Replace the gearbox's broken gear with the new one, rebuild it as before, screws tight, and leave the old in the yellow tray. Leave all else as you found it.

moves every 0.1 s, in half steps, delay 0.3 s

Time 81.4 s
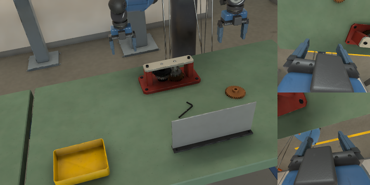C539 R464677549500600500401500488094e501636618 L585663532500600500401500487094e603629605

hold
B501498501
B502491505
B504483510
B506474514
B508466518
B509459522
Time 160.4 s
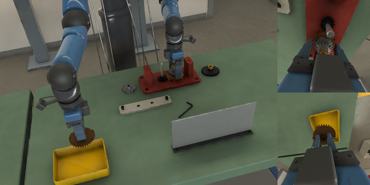C539 R435667408500600500522500402025e432607488 L522692519500600500478500598075e523635599

L558482514
L585496521
L600508524
L603514524
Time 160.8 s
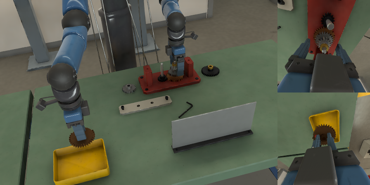C539 R435667408500600500522500402025e432607488 L527687520500600500478500598094e523636600

L601518526
L597518524
L581514519
L554508512
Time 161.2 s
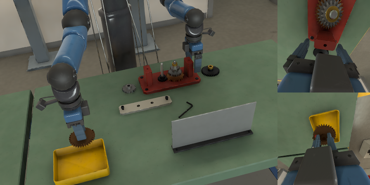C539 R436667408500600500522500402025e432607488 L548689525499600500478500598094e525636601

L531504506
L513502503
hold
hold
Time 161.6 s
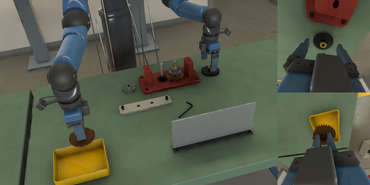C539 R436667408500600500522500402025e432607488 L564691529499600500478500598094e527635599

L497490503
L494478502
L489458499
L486440499
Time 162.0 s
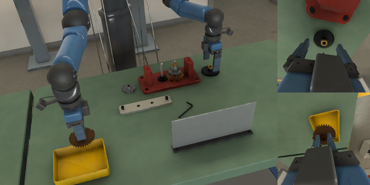C539 R435667408500600500522500402025e432607488 L564691529500600500478500598094e527635600

L483432498
L483436498
L489452499500500500500
L494472499
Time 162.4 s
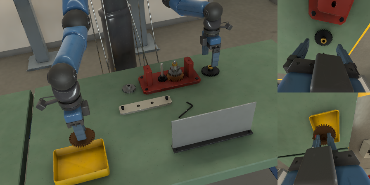C539 R436667408500600500522500402025e432607488 L562681528500600500478500598094e527635599

L497486500
hold
hold
hold
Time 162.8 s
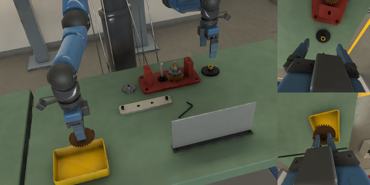C539 R435667408500600500522500402025e432607488 L560672528500600500478500598094e527635598

R498500501 L500504503
R498514501e500518500 L500516503e500518503
R500530503e500536500 L500534503e498536501
R501542502e501544502 L500546500e498544501
R502546499e502540499 L502550499e500542503
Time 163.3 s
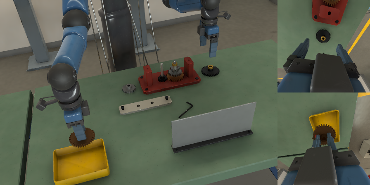C539 R435668408500600500522500402025e432608488 L559673528500600500478500598094e527636598

R500544500e502540499 L500548500e500540503
R500536503e500540500 L500540503e500540503
R500530503e500540500 L500532503e500540500
R500520503e500540500 L501522502e500538497
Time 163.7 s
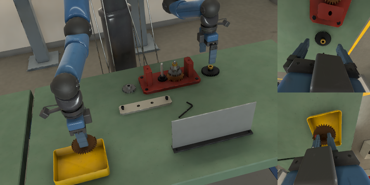C539 R435679408500600500522500402025e432617488 L560683528500600500478500598094e527646598

hold
hold
hold
hold
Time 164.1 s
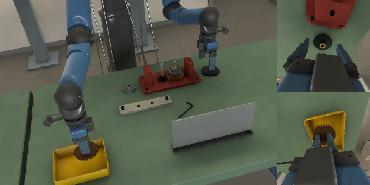C539 R435685408500600500522500402025e432625488 L560690528500600500478500598094e527653598

hold
R498506501
R498518501
R498534501
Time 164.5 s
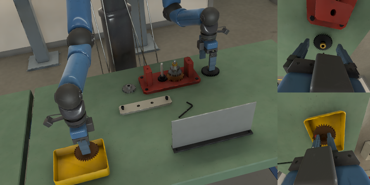C539 R435685408500600500522500402025e432625488 L560690528500600500478500598094e527653598

R498544501 L498500501
R498538501
R500526500
R501514502
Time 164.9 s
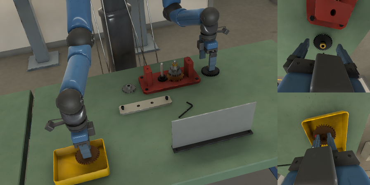C539 R435693408500600500522500402025e432624488 L560690528500600500478500598094e527653598

R501510502500500500512
hold
hold
R498502501
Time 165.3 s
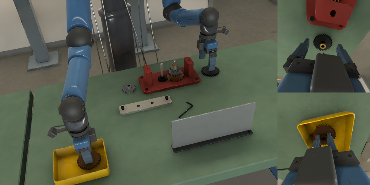C539 R435698408500600500522500402025e432623486 L559690528500600500478500598094e527653598

hold
hold
hold
R501498502
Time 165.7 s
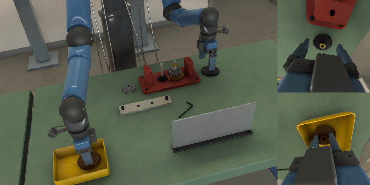C539 R435698408500600500522500402037e432623486 L559690528500600500478500598094e527653598

R501490502e501494502 L501490502e500492500
R500474500e501476502 L500474500e498476501
R500458500e501464502 L500458500e500462500
R498448501e500462503 L500450500e502458499
R500452503e500462503 L500450500e500460500
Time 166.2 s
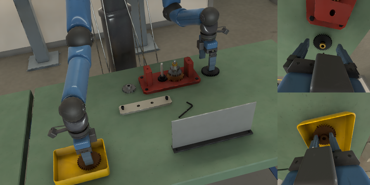C539 R435696408500600500522500402037e432621486 L560688528500600500478500598094e527651598

R500456500e501462502 L500456500e500460500
R500462500e500462500 L500462500e498462501
R500470500e502460499 L500470500e498462504
R500482500e500466497 L500484500e497470505
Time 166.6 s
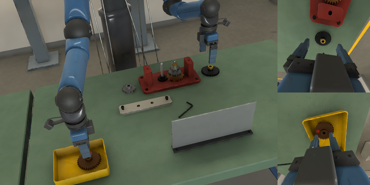C539 R435686408500600500522500402037e432612487 L559677528500600500478500598094e528641597

R500494500e502484499
Re500498500
hold
hold
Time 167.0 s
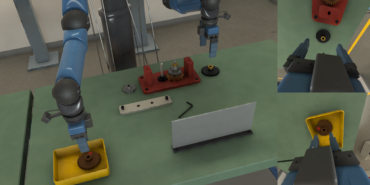C539 R435680408500600500522500402037e432605486 L560672528500600500478500598094e527635598

R505500512500500500540 L501508502
R508502529498500501540 L505520503
R517506556498500501540 L511538504
R527510577500500500540 L515554503
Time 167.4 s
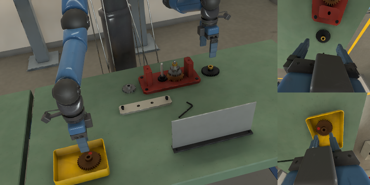C539 R435681409500600500522500402037e432607488 L560673528500600500478500598094e527636598

R529512590502500499530 L517562504
R530512594 L517560504
R532514596500500500500 L513546503
R532514596 L507528502
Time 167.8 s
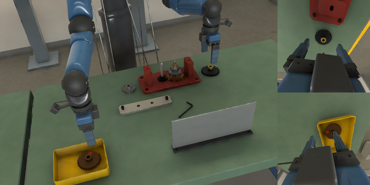C539 R440683424500600500522500402077e433621504 L563684529500600500478500598094e527636599

R532514596
R530514597 L500502500
R530514597
R532512596
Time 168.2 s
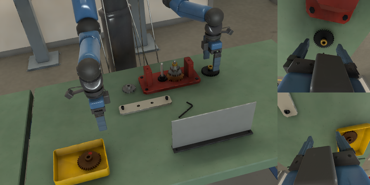C539 R448686445500600499522499402078e434631525 L565691529500600500478500598094e527636600

R532512596
R532514596
R532514596
R532514596
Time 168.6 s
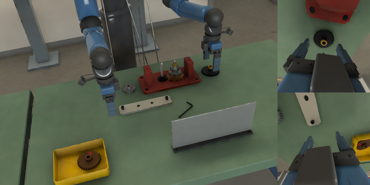C539 R454688467500600499522499402078e432636544 L564692529500600500478500598094e527636599

R530514594
R530512594
R529512590
R528512581
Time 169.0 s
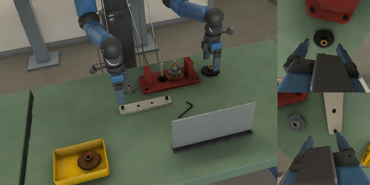C539 R462691488500600499522500402078e427636560 L564691529500600500478500598094e527636599

R520508559
R512504537
R506502516
hold
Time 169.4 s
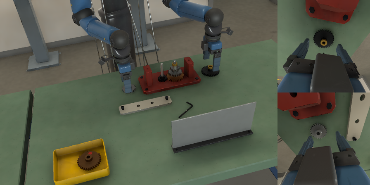C539 R467694505500600499522499402078e418635569 L564691529500600500478500598094e527636600

hold
hold
R500508500
R500516500
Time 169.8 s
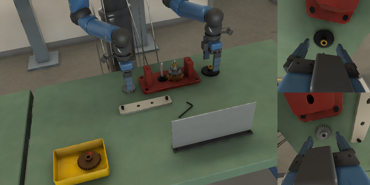C539 R468694507500600500522500402078e417634569 L564691529500600500478500598094e527636600

R500524500
R500530500
R500524500
R500516500
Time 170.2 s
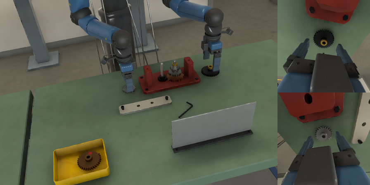C539 R468697507500600500522500402078e417634569 L564691529500600500478500598094e527636600

hold
hold
R500500500500500500475
hold
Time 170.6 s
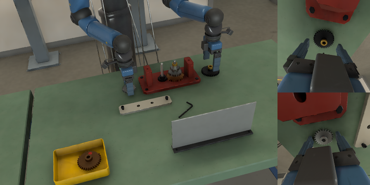C539 R468701507500600500522500402078e418634569 L564691529500600500478500598094e527636600

hold
R500498500
hold
hold
R500496500
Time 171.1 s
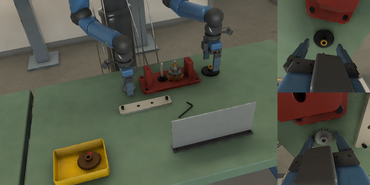C539 R468702507500600500522500402063e418634569 L564691529500600500478500598094e527636600

R501484502
R501468502
R504442502
R510418502
R522408505500502500500
